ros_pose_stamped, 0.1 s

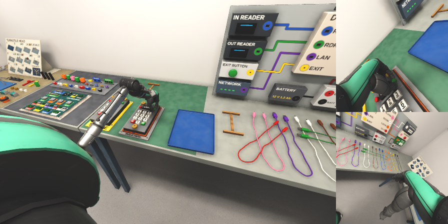R 288 -398 363, -1 1 -100, 94 -34 -1, 96, tips 15 -12 123, 21 106 124, 4 106 125, -13 107 122, -28 104 102. L 541 435 49, 4 -2 -100, -100 0 -4, 3, tips 16 -34 124, 16 -60 125, 7 -45 63, -10 -43 56, -22 -42 51. Base. Camera 96 47 506, 64 43 -64, 54 -84 -3
right_pose: {position: {x: 0.2881, y: -0.3982, z: 0.3625}, orientation: {x: -0.817, y: -0.576, z: 0.002, w: 0.005}}
right_gripper: {position: 0.0960}
right_thumb: {thumb_x: 0.0150, thumb_y: -0.0120, thumb_z: 0.1231}
right_index: {index_x: 0.0211, index_y: 0.1057, index_z: 0.1242}
right_middle: {middle_x: 0.0040, middle_y: 0.1063, middle_z: 0.1253}
right_ring: {ring_x: -0.0125, ring_y: 0.1067, ring_z: 0.1216}
right_little: {little_x: -0.0281, little_y: 0.1044, little_z: 0.1022}
left_pose: {position: {x: 0.5406, y: 0.4347, z: 0.0495}, orientation: {x: -0.708, y: 0.705, z: -0.021, w: 0.009}}
left_gripper: {position: 0.0030}
left_thumb: {thumb_x: 0.0156, thumb_y: -0.0344, thumb_z: 0.1239}
left_index: {index_x: 0.0156, index_y: -0.0599, index_z: 0.1253}
left_middle: {middle_x: 0.0068, middle_y: -0.0449, middle_z: 0.0630}
left_ring: {ring_x: -0.0105, ring_y: -0.0428, ring_z: 0.0558}
left_little: {little_x: -0.0220, little_y: -0.0417, little_z: 0.0506}
base: {forward: 0.0000, left: 0.0000, turn_left: 0.000}

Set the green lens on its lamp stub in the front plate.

right_pose: {position: {x: 0.2887, y: -0.3980, z: 0.3624}, orientation: {x: -0.817, y: -0.576, z: 0.002, w: 0.005}}
left_pose: {position: {x: 0.5406, y: 0.4347, z: 0.0532}, orientation: {x: -0.708, y: 0.706, z: -0.021, w: 0.008}}
left_gripper: {position: 0.0049}
left_thumb: {thumb_x: 0.0166, thumb_y: -0.0324, thumb_z: 0.1239}
left_index: {index_x: 0.0156, index_y: -0.0619, index_z: 0.1253}
left_middle: {middle_x: 0.0068, middle_y: -0.0450, middle_z: 0.0631}
left_ring: {ring_x: -0.0107, ring_y: -0.0431, ring_z: 0.0556}
left_little: {little_x: -0.0216, little_y: -0.0417, little_z: 0.0505}
